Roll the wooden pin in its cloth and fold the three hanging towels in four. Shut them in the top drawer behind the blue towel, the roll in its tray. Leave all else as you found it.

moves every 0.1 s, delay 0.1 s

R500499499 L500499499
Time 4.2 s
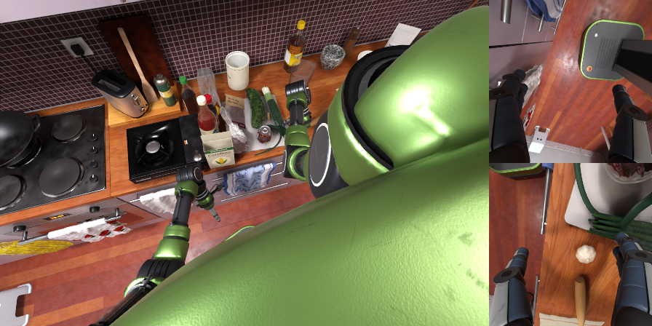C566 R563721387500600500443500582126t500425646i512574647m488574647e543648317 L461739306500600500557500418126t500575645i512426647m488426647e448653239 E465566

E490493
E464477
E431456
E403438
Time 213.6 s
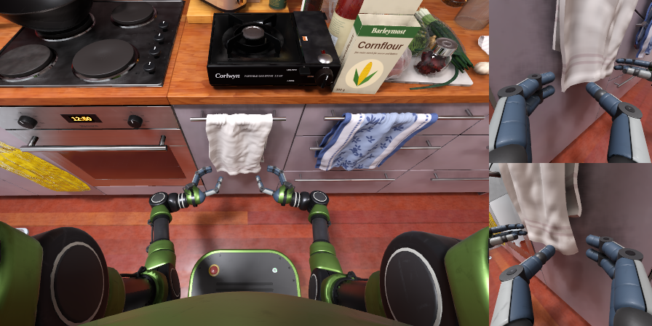C560 R522699354436500577577500564046t500468646i512531647m488531647e555657248 L470700355565500576576500435047t500532645i512469647m488468647e444657252 E500560

R493502513 L506502513
R495502510 L505502510
R497501506
L501500503
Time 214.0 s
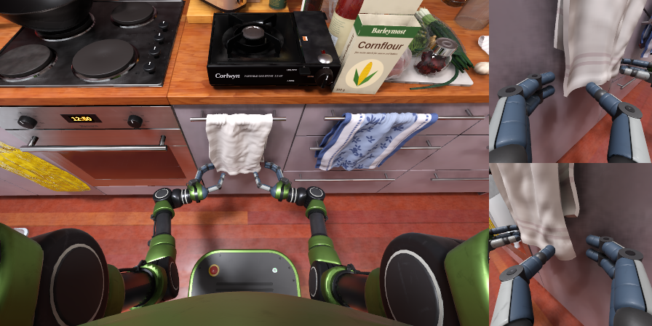C560 R520700359437500577577500563046t500468646i512531647m488531647e556657253 L472701359565500576576500435047t500532645i512469647m488468647e443657256 E500560

hold
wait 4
R501499500 L500499499
hold
hold
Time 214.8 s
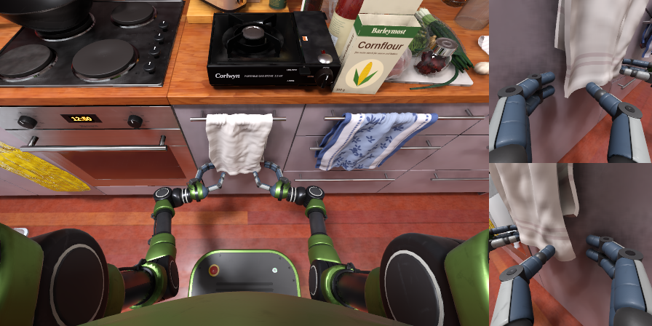C560 R520700359437500577577500563046t500468646i512531647m488531647e556657254 L472701359565500576576500435047t500532645i512469647m488468647e443657257 E500560

hold
hold
hold
hold
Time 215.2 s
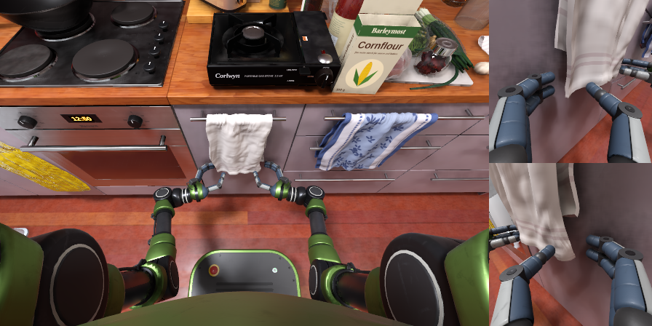C560 R520700359437500577577500563046t500468646i512531647m488531647e556657254 L472701359565500576576500435047t500532645i512469647m488468647e443657257 E500560

hold
hold
hold
hold
hold
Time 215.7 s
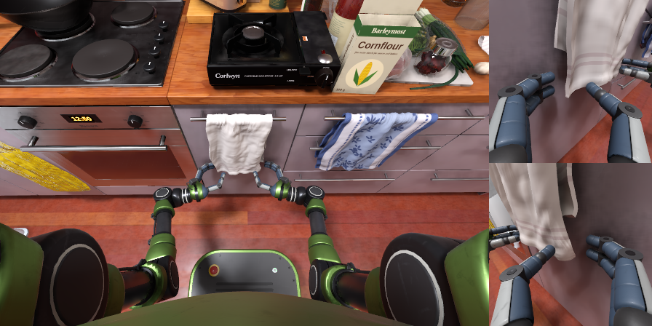C560 R520700359437500577577500563046t500468646i512531647m488531647e556657254 L472701359565500576576500435047t500532645i512469647m488468647e443657257 E500560

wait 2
R499500499 L502499499
R496500500 L504499500
R494500500 L506499500
R493500500 L507499500
R493500500 L507499500
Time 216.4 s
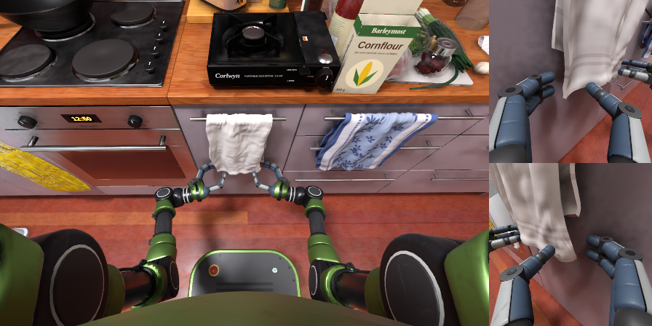C560 R519700359436500577577500564046t500468646i512531647m488531647e556657254 L473701359565500576576500435047t500532645i512469647m488468647e443657257 E500560

R493500500 L507499500
R493500500 L506499500
R493500501 L507499500
R493500501 L507499501
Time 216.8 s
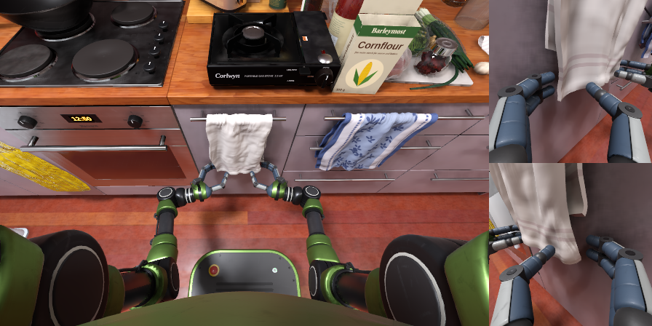C560 R516700360436500577577500564046t500468646i512531647m488531647e556657254 L476701359565500576576500435047t500532645i512469647m488468647e444657256 E500560

R494500501 L506499501
hold
hold
hold
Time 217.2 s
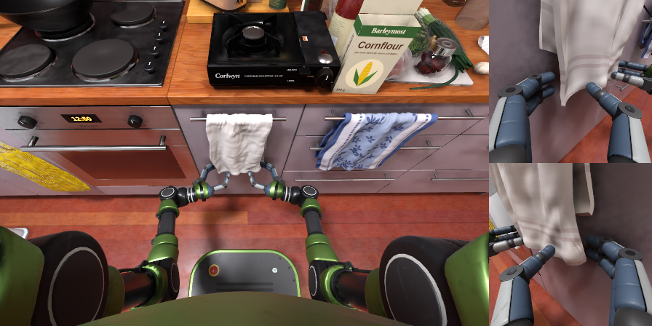C560 R514701360437500577577500563046t500468646i512531647m488531647e556657254 L477701360565500576576500435047t500532645i512469647m488468647e444657256 E500560

L500500499
hold
Rt500504500i500495500m500496500 Lt500496500i500505500m500505500
Rt500505500m500495500
Rt500505500i500494500m500495500 Lt500495500i500506500m500505500
Rt500505500i500494500m500495500 Lt500496500i500506500m500506500
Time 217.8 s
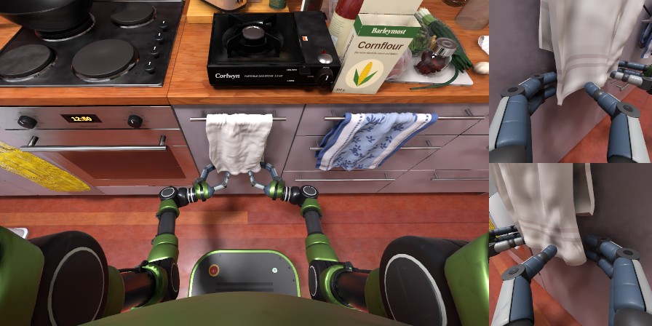C560 R514701360437500577577500563039t500471646i512527647m488528647e556657254 L477701360565500576576500435040t500529645i512472647m488472647e444657256 E500560

Rt500505500i500494500m500495500 Lt500496500i500506500m500505500
Rt500505500i500494500m500495500 Lt500496500i500506500m500506500
Rt500505500i500494500m500495500 Lt500496500i500506500m500506500
Rt500505500i500494500m500495500 Lt500496500i500506500m500506500
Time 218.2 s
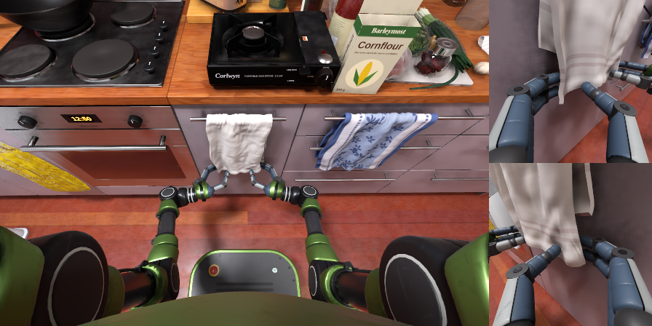C560 R514701360437500577577500563027t500477646i512521647m488522647e556657254 L477701360565500576576500435028t500524645i512479647m488479647e444657256 E500560

Rt500505500i500494500m500495500 Lt500496501i500506500m500506500
Rt500505500i500494500m500495500 Lt500496501i500506500m500506500
Rt500505500i500494500m500495500 Lt500495500i500506500m500506500
Rt500505500i500494500m500495500 Lt500494500i500506500m500506500
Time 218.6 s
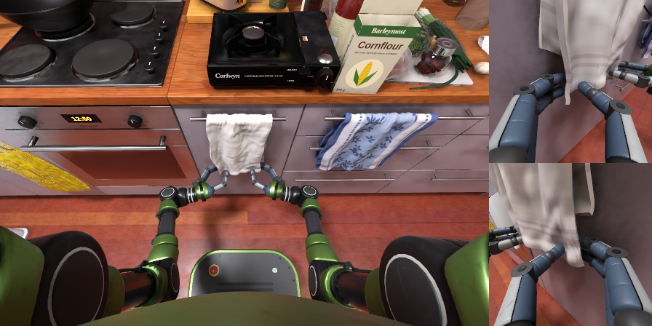C560 R514701360437500577577500563014t500484646i512514647m488516647e556657254 L477701360565500576576500435016t500519646i512486647m488486647e444657256 E500560

Rt500505500i500494500m500495500 Lt500494500i500506500m500506500
Rt500505500i500494500m500495500 Lt500494500i500506500m500506500
Rt500505500i500494500m500494500 Lt500494500i500506500m500506500
Rt500505500i500494500m500494500 Lt500494500i500506500m500506500
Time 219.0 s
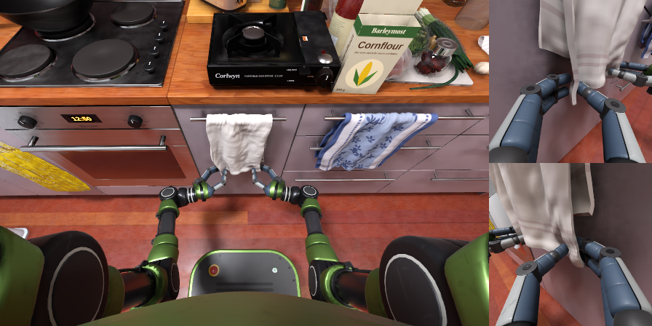C560 R514701360437500577577500563002t500490646i512507647m488510647e556657254 L477701360565500576576500435002t500512646i512493647m488493647e444657256 E500560

Rt500506500i500494499m500494500 Lt500494499i500506499m500506499
Rt500506500m500494500 Lt500492499m500506499
Rt500502499m500493499 Lt500491496i500507497m500507497
Rt500513494i500487495m500490496 Lt500481490i500515492m500515492
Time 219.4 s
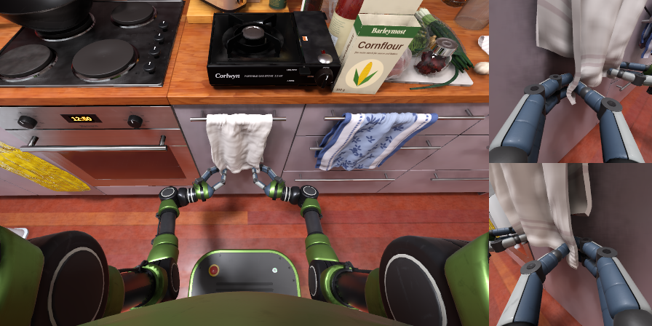C560 R514701360437500577577500563000t500491647i512506649m488507648e556657254 L477701360565500576576500435000t500510647i512495648m488494648e444657256 E500560

Rt500523487i500480490m500482490 Lt500473484i500523488m500523488
Rt500530482i500475486m500477487 Lt500471483i500524487m500524487
hold
hold
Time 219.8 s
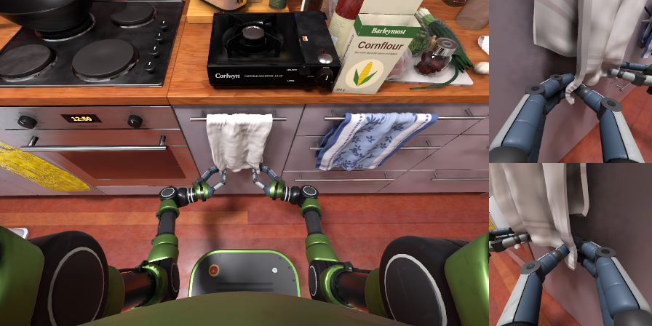C560 R514701360437500577577500563000t500492646i512504648m488505647e556657254 L477701360565500576576500435000t500508646i512497647m488495648e444657256 E500560

hold
hold
hold
hold
hold
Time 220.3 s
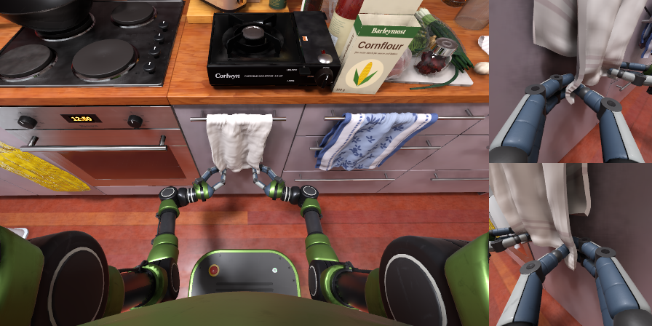C560 R514701360437500577577500563000t500492646i512504648m488505647e556657254 L477701360565500576576500435000t500508646i512497647m488495648e444657256 E500560

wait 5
R500495494497500500500 L500495494496500500500
R501491488493500499500 L500490488492500500500
R502485479487501499500 L500484480486499500500
R503480472483501499500 L500479474483499500500
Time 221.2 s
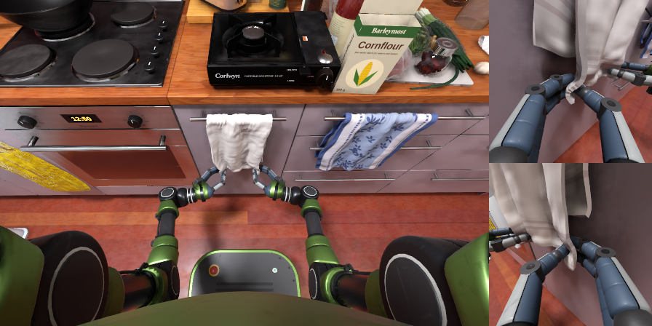C560 R514700359436503577577502563000t500492646i512504648m488505647e556657251 L477700358565503576576498435000t500508646i512497647m488495648e444657253 E500560

R503476469480501500500 L500475471480499500500
R503474469479501500500 L499473470479499500500
R502473472479502500500 L499472473479498500500
R502470475479502500500 L500469476479498500500
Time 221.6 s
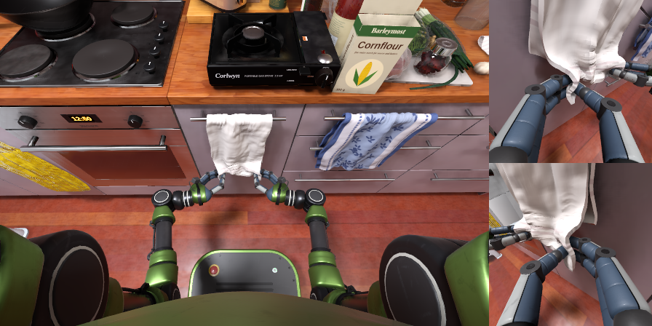C560 R515693349438520576578515561000t500492646i512504648m488505647e554656237 L477693350564520574577484438000t500508646i512497647m488495648e448656240 E500560

R502462479479501500500 L500461480479499500500
R503453482479500500500 L500452484478500500500
R503445488479500500500 L500445489478500500500t500473484
R502441492479500501500 L501441492478500499500
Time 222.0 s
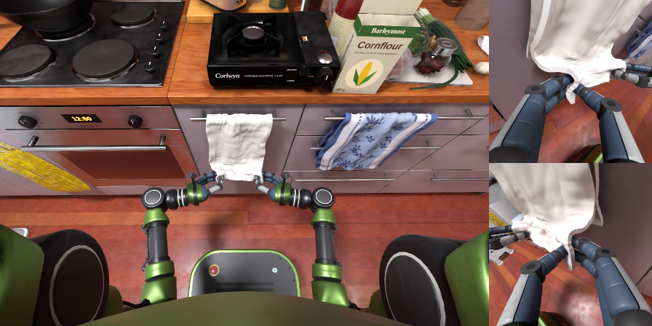C560 R516681342439538569579529554000t500493646i512504648m488505647e552654228 L477681343562538568578470445000t500508646i512498647m488495648e450655231 E500560

R502439495478500501500 L501439495479500499500
R502438496478499501500 L501438497479500499500
R502438497478499500500 L501438498479500499500
R502438497478499500500 L501439497478500499500
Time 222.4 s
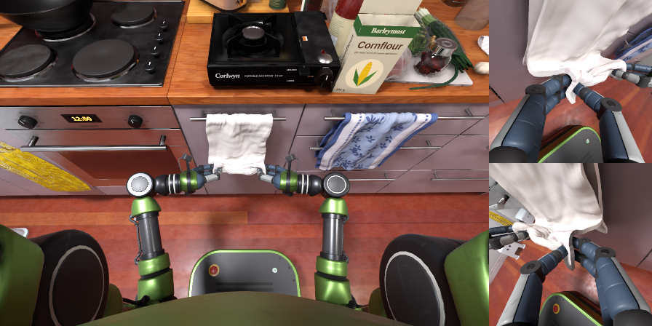C560 R517661340438554558579542545000t500493646i512503648m488505647e553655232 L477661340562554556578457455000t500508646i512498647m488495648e449655235 E500560

R502439497478500500500 L501439497478500499500
R502439496478500501500 L501439497478501499500
R502439496478500501500 L501438497478501499500
R502438496478500500500 L501439497478500499500
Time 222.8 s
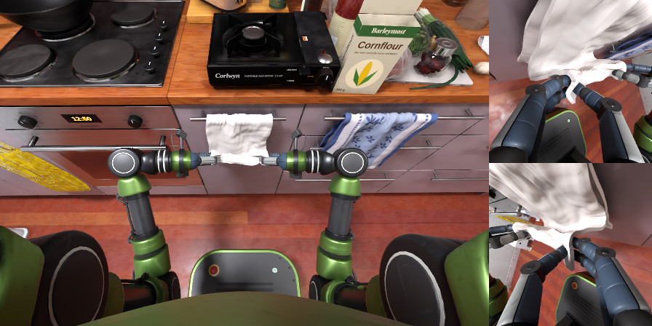C560 R518641339438566542579552533000t500493646i512503648m488505647e555657247 L477641340563566541578447467000t500508646i512498647m488495648e445657250 E500560

R502438496478500500500 L501439497478500499500
R502440497479500500500 L501440497479500499500
R502449497482500501500 L500449497481500500500
R502460497486500500500 L500460497485500500500
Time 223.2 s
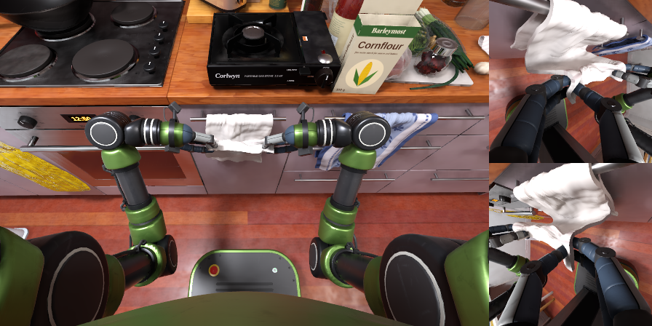C560 R518620337438574524578559519000t500493646i512503648m488505647e559654271 L478620338563574523578440481000t500508646i512498647m488495648e440654273 E500560

R501476497491500500500 L500475497
hold
hold
R500498499
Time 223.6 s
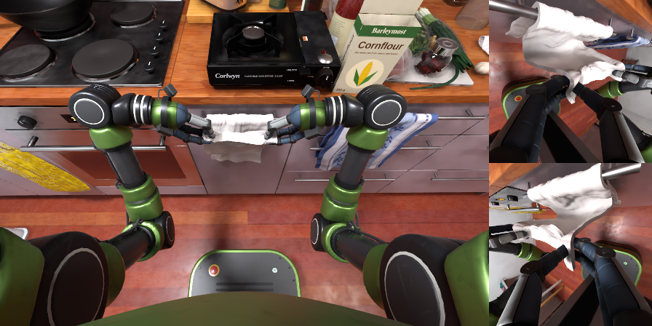C560 R519610336438577515578561511000t500493646i512503648m488505647e561650283 L478610337563577513578438489000t500508646i512498647m488496647e438650286 E500560

hold
hold
hold
hold
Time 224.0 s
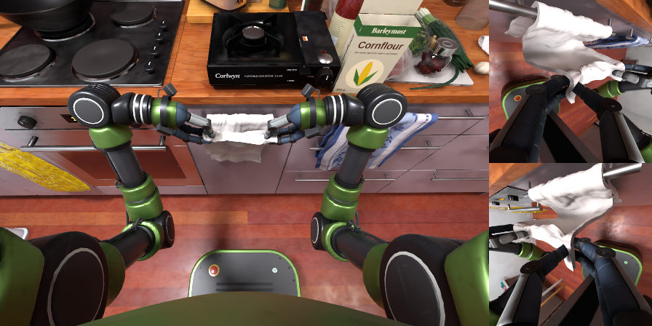C560 R519610336438577514578561511000t500493646i512503648m488505647e561650284 L478610337563577513578438489000t500508646i512498647m488496647e438650286 E500560

hold
hold
hold
hold
hold
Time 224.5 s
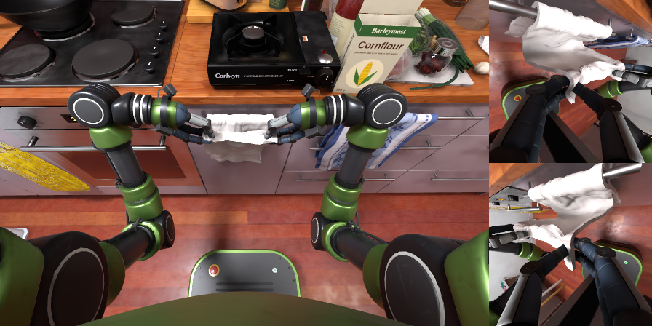C560 R519610336438577515578561511000t500493646i512503648m488505647e561650284 L478610337563577513578438489000t500508646i512498647m488496647e438650286 E500560

hold
R500499499 L500498499
R500496499 L500496499
R500493499e500493501 L500492499e500493501
R500488499e500488500 L500488499e500488500
R500484499e500483498 L500484499e501483499
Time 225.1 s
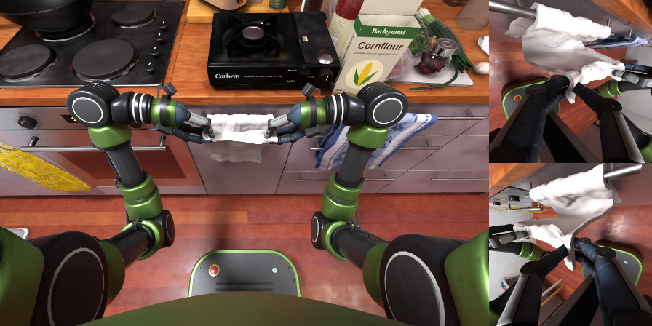C560 R519609336438577514578561511000t500493646i512503648m488505647e561650284 L478609337563577513578438489000t500508646i512498647m488496647e438650286 E500560

R500481499e500480499 L500481499e500480499
R500477499e500477500 L500477499e500477500
R500473499e500474502 L500473500e500474502
R500469499e501472505 L500469499e499472505
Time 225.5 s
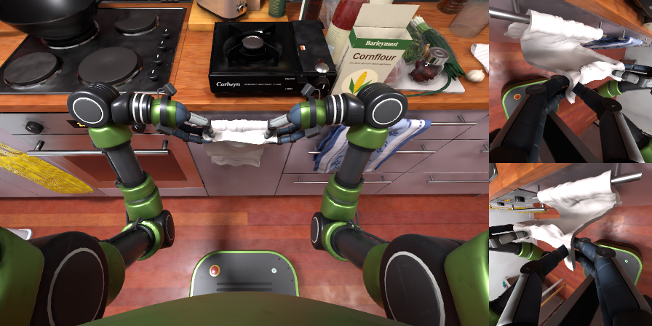C560 R519610336438577514578561511000t500493646i512503648m488505647e561651284 L478609337563577513578438489000t500508646i512498647m488496647e438651286 E500560

R500468499e501472506 L500468499e499472506
R501471499e501473504 L501471499e499473504
R501473499e500474502 L501473499e500474501
R500474499e500474500 L500474499e500474500
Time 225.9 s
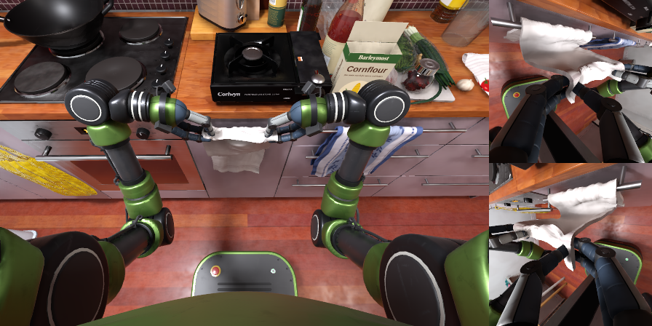C560 R519608336438577514578561511000t500493646i512503648m488505647e561649285 L478608338563577513578438489000t500508646i512498647m488496647e438649288 E500560

R500474499e500474500 L500474499e500474499
R500473499e500474500 L500474499e500474500
R500474499e500474499 L500475499e500474499
R500473499e500473500 L500473499e500474500
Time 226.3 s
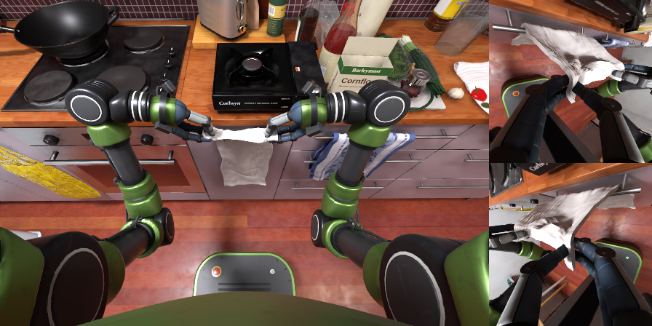C560 R519608336438577514578561511000t500493646i512503648m488505647e561650285 L478608338563577513578438489000t500508646i512498647m488496647e438650287 E500560

R500473499e500473501 L500472499e500473501
R500473499e500473501 L500473499e500473501
R500474499e500474500 L500474499e500474500
R500474499e500474500 L500474499e500474499
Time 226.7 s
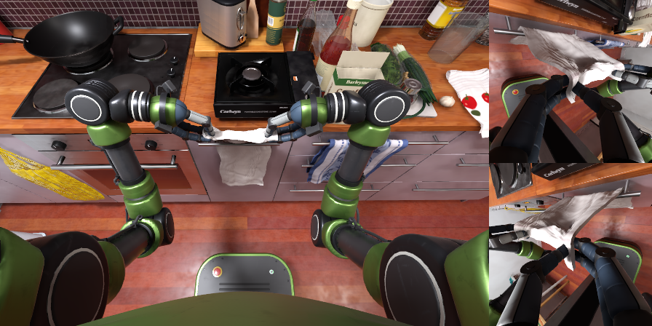C560 R519608336438577514578561511000t500493646i512503648m488505647e561650285 L478608338563577513578438489000t500508646i512498647m488496647e438650288 E500560

R500473499e500473501 L500473499e500473501
R500473499e500473501 L500472499e500473501
R500473499e500473500 L500473499e500473500
R500474499e500473499 L500474499e500473499
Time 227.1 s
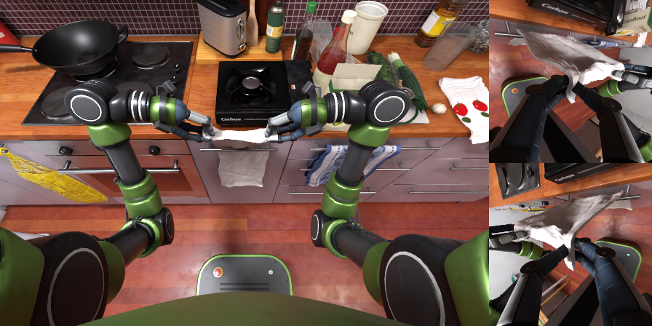C560 R519608336438577514578561511000t500493646i512503648m488505647e561650285 L478608338563577513578438489000t500508646i512498647m488496647e438650288 E500560

R500472499e500473501 L500472498e500473500
R500472499e500473501 L500472498e500473501
R500472499e500473501 L500473499e500473501
R500474499e500474500 L500474499e500474500
